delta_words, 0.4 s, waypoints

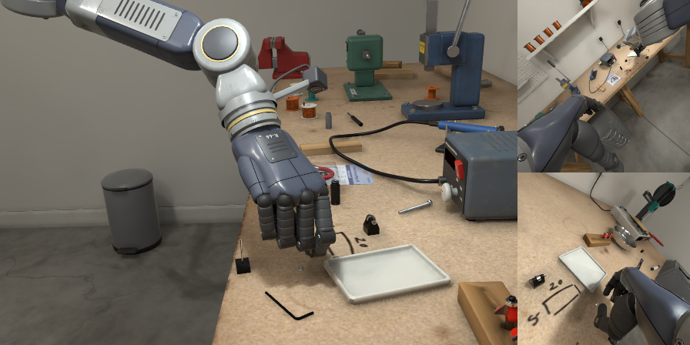R 28 277 491, 2 100 -3, 46 -4 -89, 7, tips 17 31 106, 18 63 108, 6 44 74, -10 41 65, -22 40 59. L -356 18 997, 4 100 -8, -95 6 31, 96, tips 15 12 123, 21 -106 124, 4 -106 125, -13 -107 122, -28 -104 102. Camera 298, -2 35 94, 100 7 0

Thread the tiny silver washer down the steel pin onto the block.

R down 16 tipaway 0 close 1t500501500i501500500m500500500r500500500l501499500 L right 0
